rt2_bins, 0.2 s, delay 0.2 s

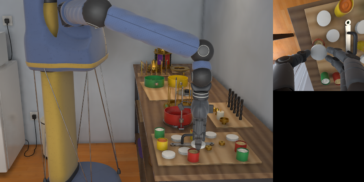R 772 -756 95, 1 1 -100, 2 100 1, 48, tips 0 -36 176, 15 34 178, -15 34 178. Base. Camera 753 -2024 677, -17 94 -29, 98 18 0

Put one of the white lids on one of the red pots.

0 128 128 128 128 128 128 199 128 128 128 128 128 128 128 128 128 128 128 128
